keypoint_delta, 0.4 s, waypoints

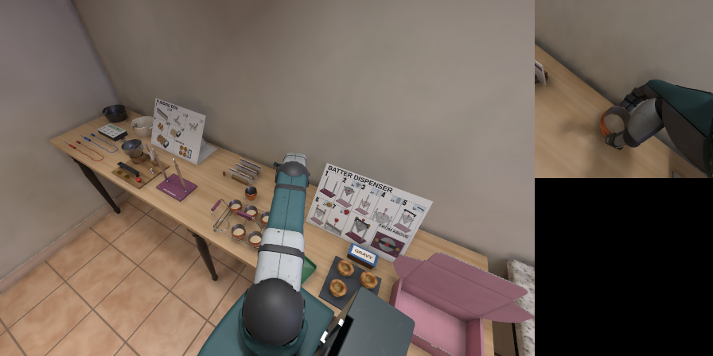R 120 870 879, -19 98 8, 43 1 90, 61, tips 15 10 124, 21 86 126, 4 85 126. Base. Head -52 45. Camera 935, 0 71 71, 100 0 0

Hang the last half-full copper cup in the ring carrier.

R501508499501501509495500494t500501500i500493500m500493500 B499500500 E500500
